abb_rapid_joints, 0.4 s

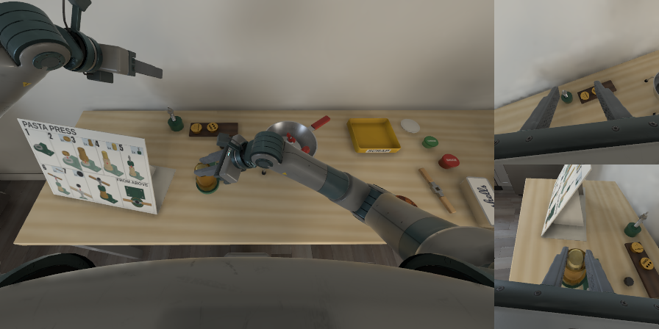R joints 31 18 -60 124 -141 70 2, 440 144 181, 19 73 -65, 97 -25 0, 34. L joints 54 57 -41 133 -127 86 47, 616 278 394, 69 -17 -70, -23 -97 0, 72. Torso joints 842. Base. Head 0 60. Camera 122 2 750, 50 0 -87, 0 -100 0
T_ROB_R: MoveAbsJ [31.5,17.6,-60.4,124.1,-140.6,69.6,2.3], vmax, fine, tool0;
T_ROB_R: g_MoveTo 34.4;
T_ROB_L: MoveAbsJ [54.4,57.2,-40.6,133.4,-127.0,86.0,47.1], vmax, fine, tool0;
T_ROB_L: g_MoveTo 71.9;
Set_torso [842.2];
Set_base [0.0,0.0,0.0];
Set_head [0.0,60.0];

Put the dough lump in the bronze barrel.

T_ROB_R: MoveAbsJ [31.6,17.5,-60.4,124.0,-140.5,69.7,2.3], vmax, fine, tool0;
T_ROB_R: g_MoveTo 58.4;
Set_base [-0.1,-0.2,0.0];
Set_head [0.1,59.9];
